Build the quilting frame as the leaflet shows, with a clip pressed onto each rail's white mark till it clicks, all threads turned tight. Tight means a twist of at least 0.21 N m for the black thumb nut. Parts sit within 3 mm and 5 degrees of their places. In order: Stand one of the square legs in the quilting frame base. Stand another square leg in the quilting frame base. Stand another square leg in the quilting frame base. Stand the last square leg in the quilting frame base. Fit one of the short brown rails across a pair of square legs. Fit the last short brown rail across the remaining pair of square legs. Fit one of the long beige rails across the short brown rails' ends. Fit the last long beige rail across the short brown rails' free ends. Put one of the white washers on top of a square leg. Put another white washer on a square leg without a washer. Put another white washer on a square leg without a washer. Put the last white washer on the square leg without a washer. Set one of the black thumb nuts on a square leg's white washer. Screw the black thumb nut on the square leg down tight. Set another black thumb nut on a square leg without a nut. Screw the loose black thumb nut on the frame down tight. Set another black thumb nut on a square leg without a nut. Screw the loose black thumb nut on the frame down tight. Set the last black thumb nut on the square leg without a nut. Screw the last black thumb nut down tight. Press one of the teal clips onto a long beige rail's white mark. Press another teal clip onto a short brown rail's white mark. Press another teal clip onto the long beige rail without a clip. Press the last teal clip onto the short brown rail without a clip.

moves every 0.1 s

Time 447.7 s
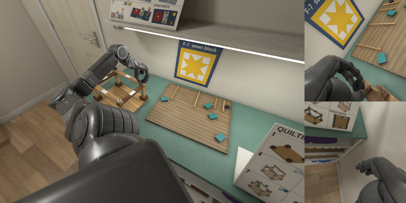C546 R607602178476597492592525529096t515488623i521606624m504606625r487607622l472604602e559559105 L486611402501600500412501452017t520469624i527437626m505439624r490458557l478458551e422583331 E562546

L501499500500513500500
Lt494466484i493521491r499499499
hold
hold
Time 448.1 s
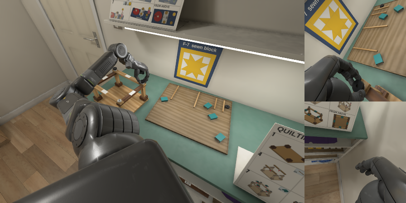C546 R607602178476597493592525529096t515488623i521606624m504606625r487607622l472604602e559559105 L486611402501600500409501459017t519469624i523436626m505438624r490458556l478458551e422582332 E562546

L501499501500511500500
L501499501500522500500
L501499501500528500500t493466485i498523491m501514494r500499500
L501499501500526501500e510486517
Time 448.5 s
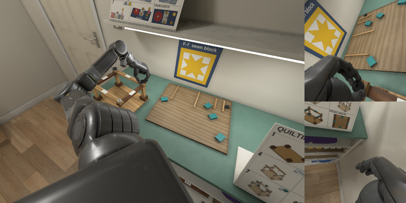C546 R607602178476597493592525529096t515488623i521606624m504606625r487607622l472604602e559559105 L486611402501600500402501481017t520469624i523436626m505438624r489457556l478458551e425581336 E562546

L501499501500517501500
hold
Lt492466484
hold
hold
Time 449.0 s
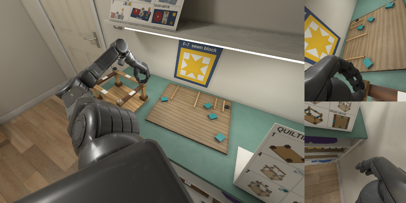C546 R607602178476597492592526529096t515488623i521606624m504606625r487607622l472604602e559559105 L486611402500600500400500495017t519470624i526436626m506438625r490457556l478458551e427578338 E562546

L501499500500507500500
L501499500500513500500
L501500500500516500500t491466484
L501499500500515500500
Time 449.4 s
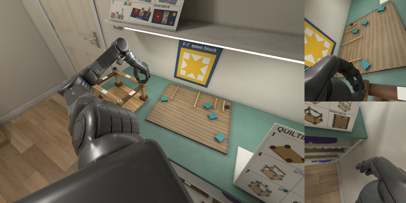C546 R607602178476597492592526529096t515488623i521606624m504606625r487607622l472604602e559559105 L486611402501600500400501508017t519470624i526436626m506438625r490457556l478458551e428576341 E562546

L501499500500510500500
hold
hold
L501499500500507501500
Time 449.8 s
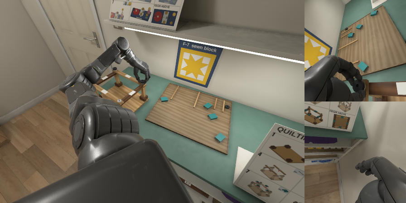C546 R607602178476597492592526529096t515488623i521606624m504606625r487607622l472604602e559559105 L486611402501600500401501516017t518470624i526436626m506438625r490457556l478458551e430575342 E562546

L501499500500513501500
L502499500500517501500
L501499500499516500500t490466484m500513494
L501499500500510500500
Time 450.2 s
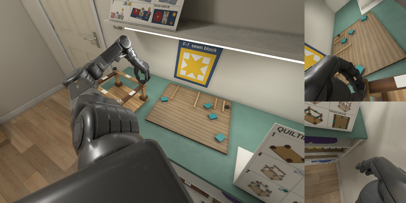C546 R607602178476597492592525529096t515488623i521606624m504606625r487607622l472604602e559559105 L486611402500600500406500533017t518470624i526436626m506438625r490457556l478458551e433572346 E562546

L501499500500505500500
hold
hold
hold
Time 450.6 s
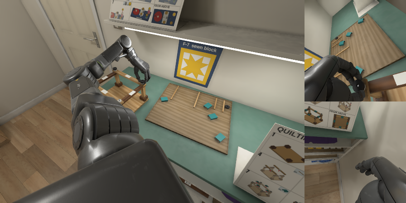C546 R607602178476597492592525529096t515488623i521606624m504606625r487607622l472604602e559559105 L486611402501600500407501536018t518470624i526436626m506438625r490457556l478458551e433571346 E562546

L501499499500492500500t495482494i497512496m500507497e493503494
L501499498500482500500t501500500i500501500m500501500
L500499498500477500500t500501500i500499500m500499500
L500500499500478501500t500501500i500498500m500499500
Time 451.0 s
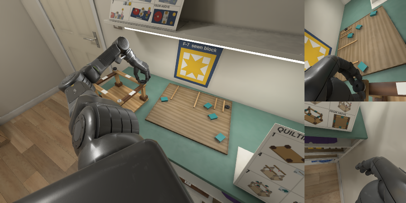C546 R607602178476597492592526529096t515488623i521606624m504606625r487607622l472604602e559559105 L486611402501600500401501517021t518472624i526435626m506437625r490457556l478458551e429575342 E562546

L501500499500485501500t500501500i500497500m500498500
Lt501502500i500497500
Lt500506500i499494500m500494500r500502503l500501503
Lt498505500i498496500m500493500r500501503
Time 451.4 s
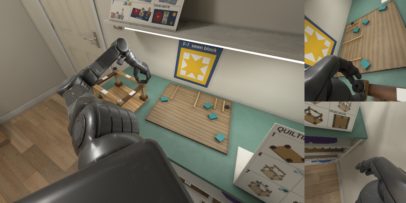C546 R607602178476597493592525529096t515488623i521606624m504606625r487607622l472604602e559559105 L486611402500600500400500503027t518474624i526431626m506433625r490457557l478459551e428577340 E562546

L501499500t498503500m500495500r500502507l501502506
Lt498500500i499501499m500499500
Li499501499m500501500r500500504l500500503
Lr500500502l500500502
Lr500500502l500500502
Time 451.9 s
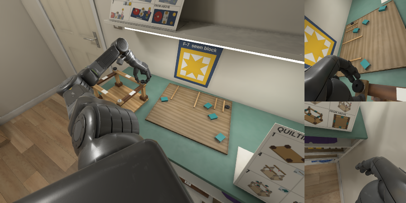C546 R607602178476597492592525529096t515488623i521606624m504606625r487607622l472604602e559559105 L486611402500600500400500504032t515477624i524430625m506429625r490459564l478460558e428577340 E562546

L501499500
hold
Lr500501501
hold
Lt500503500i500497500m500497500
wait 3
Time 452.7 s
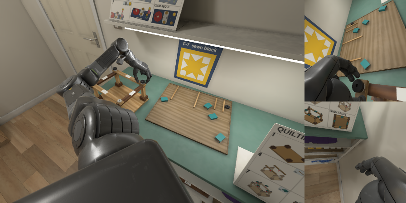C546 R607602178476597492592525529096t515488623i521606624m504606625r487607622l472604602e559559105 L486611402500600500400500504038t515480624i524427625m506426625r490460566l478461559e428577340 E562546

L501494499
L501485499
L508476497500497499500
L519472492500493497500
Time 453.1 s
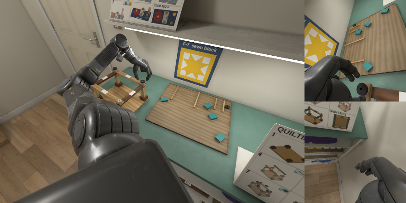C546 R607602178476597492592525529096t515488623i521606624m504606625r487607622l472604602e560559105 L488605401501600500400501501038t515480624i524427625m506426625r490460566l478461559e428576340 E562546

L531474487500489495500
L540481482500486493500e496506494
L544487480501483492500e495507492
L544491480501482492500
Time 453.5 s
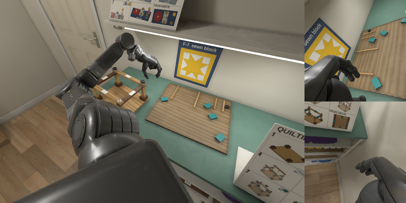C546 R607602178476597492592525529096t515488623i521606624m504606625r487607622l472604602e559559105 L503598394510599502403511480038t515480624i524427625m506426625r490460566l478461559e426578338 E562546

L543493481502482492500
L544496480503483492500
L545497480503483492500
L545499480503484492500
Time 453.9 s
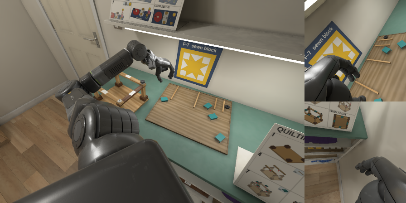C546 R607603178476597492592526529096t515488623i521606624m504606625r487607622l472604602e559559105 L521596386519598509412521458038t515480624i524427625m506426625r490460566l478461559e426580337 E562546

L540503482503486493500
L530510486502490495500
L518511492501494497500e503497504
hold
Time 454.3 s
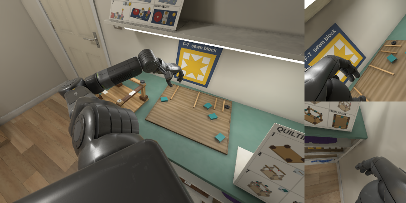C546 R607602178476597492592526529096t515488623i521606624m504606625r487607622l472604602e559559105 L532599381524596515419528448038t515480624i524427625m506426625r490460566l478461559e428579339 E562546

L502501500
hold
hold
hold
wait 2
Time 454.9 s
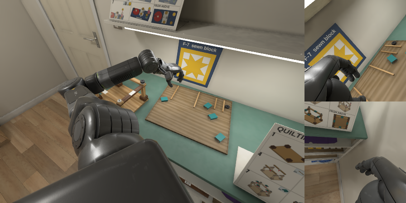C546 R607602178476597493592526529096t515488623i521606624m504606625r487607622l472604602e559559105 L532599381524596515419528448038t515480624i524427625m506426625r490460566l478461559e428579340 E562546

L501501501
hold
hold
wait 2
L502501499500499501500
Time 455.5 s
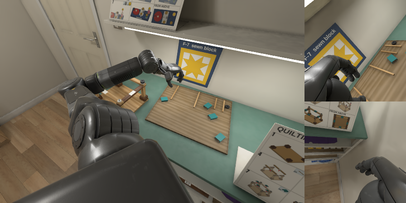C546 R607602178476597493592526529096t515488623i521606624m504606625r487607622l472604602e559559105 L532600382524596515419528448038t515480624i524427625m506426625r490460566l478461559e428579340 E562546

L502504499499498501500e505504501
L504507498498496502500e507510501
L505509497498494503500e509515501
L507509496498493503500e513515503
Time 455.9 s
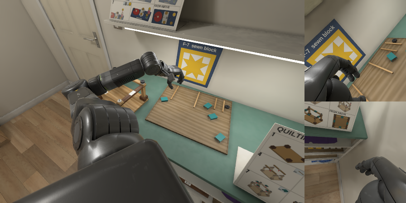C546 R607602178476597493592525529096t515488623i521606624m504606625r487607622l472604602e559559105 L533603381521597514421525444038t515480624i524427625m506426625r490460566l478461559e431582340 E562546

L509509495498491503500e516517504
L512508495498490503500e520518505
L514505494499489502500e523518506
L516501494500489501500e525516506
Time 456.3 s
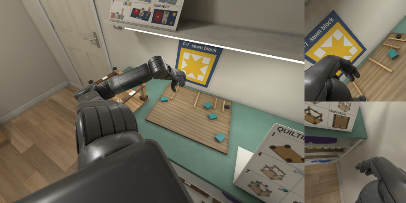C546 R607602178476597492592525529096t515488623i521606624m504606625r487607622l472604602e559559105 L536606379515598514429521433038t515480624i524427625m506426625r490460566l478461559e438589342 E562546

L517498494501489500500e526515507
L517494494502489499500e526511507
L517493495503489499500e526511507
L515490495503491498500
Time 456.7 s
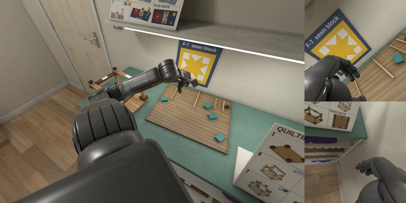C546 R607602178476597492592525529096t515488623i521606624m504606625r487607622l472604602e559559105 L543604376514597519440523423038t515480624i524427625m506426625r490460566l478461559e449594345 E562546

L513490496503493498500
L510492497502494498500
L507494498501496498500
L503497499501498499500
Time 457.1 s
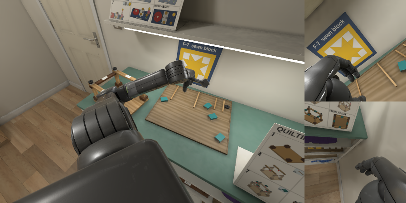C546 R606603178476597492592526529096t515488623i521606624m504606625r487607622l472604602e559559105 L547601375515596523448527419038t515480624i524427625m506426625r490460566l478461559e455595347 E562546

L501499500
L501499501500500500500
L501499501
hold
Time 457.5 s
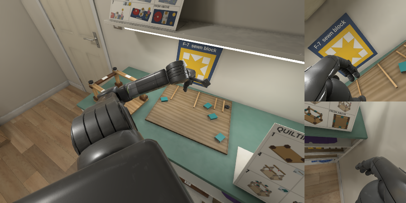C546 R607603178476597493592526529096t515488623i521606624m504606625r487607622l472604602e559559105 L547600375515596523448528419038t515480624i524427625m506426625r490460566l478461559e456595347 E562546

hold
hold
B502496500
B508486500
B515472500
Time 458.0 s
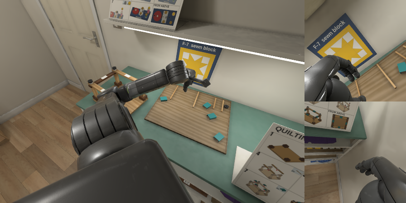C546 R607602178476597492592525529096t515488623i521606624m504606625r487607622l472604602e560559105 L548601374516596523449528419038t515480624i524427625m506426625r490460566l478461559e457595346 E562546

B522460499
B526453499
B526453499
B521460500
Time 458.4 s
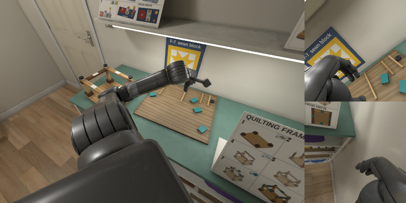C546 R606603178475597493592526529096t515488623i521606624m504606625r487607622l472604602e555559108 L547600375515596524448528419038t515480624i524427625m506426625r490460566l478461559e453595349 E562546

B514474500
B506489500
hold
hold
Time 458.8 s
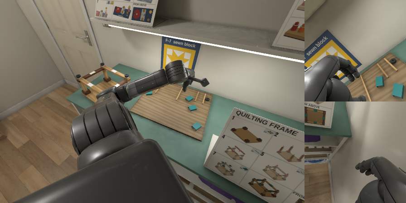C546 R606602179476597492592525530096t515488623i521606624m504606625r487607622l472604602e559559106 L546601376515596523449528419038t515480624i524427625m506426625r490460566l478461559e455595347 E562546

hold
hold
hold
hold
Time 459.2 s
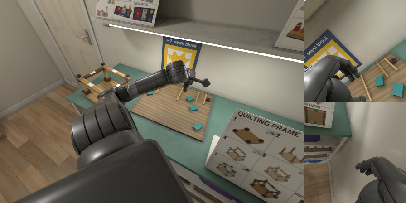C546 R606603178476597493592526529096t515488623i521606624m504606625r487607622l472604602e559559106 L547600375515596523448528419038t515480624i524427625m506426625r490460566l478461559e455595347 E562546

hold
hold
hold
L502499501
